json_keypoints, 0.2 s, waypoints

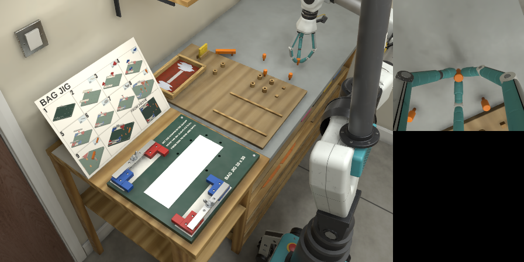R 378 -626 44, 0 0 -100, -43 90 0, 11, tips 0 -11 199, 10 6 199, -11 7 199. Base. Camera 56 705 1004, 36 -57 -73, -85 -53 -1
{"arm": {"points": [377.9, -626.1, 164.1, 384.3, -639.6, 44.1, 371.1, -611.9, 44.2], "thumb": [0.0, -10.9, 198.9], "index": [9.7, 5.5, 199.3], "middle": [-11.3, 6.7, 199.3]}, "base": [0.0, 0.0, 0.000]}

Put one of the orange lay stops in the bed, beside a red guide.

{"arm": {"points": [377.8, -625.5, 190.6, 381.8, -634.2, 70.6, 373.2, -616.2, 70.7], "thumb": [0.0, -0.8, 195.3], "index": [-3.5, -2.7, 193.5], "middle": [1.9, -1.5, 194.1]}}
